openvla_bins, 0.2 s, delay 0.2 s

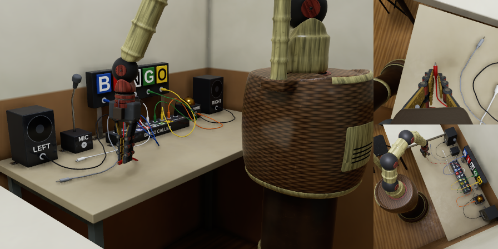R -202 102 1309, -4 98 19, -92 -11 37, 10. Base. Camera 1308, 0 -96 -27

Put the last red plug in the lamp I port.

127 99 163 129 172 140 1 128 128 128
